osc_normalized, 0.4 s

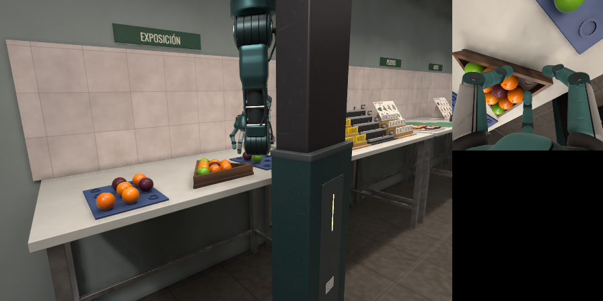R 352 -214 110, 17 7 -98, -98 -7 -18, 59, tips 0 -37 152, 33 19 152, -33 19 152. Base. Camera -437 603 323, 72 -66 -19, -68 -73 -4

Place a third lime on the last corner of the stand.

[0.097, -0.548, -0.043, -0.151, 0.030, 0.153, 0.20, 0.000, 0.000, 0.000, 0.000, 0.000, 0.000, 0.000, 0.000, 0.000, 0.000, 0.000, 0.000]
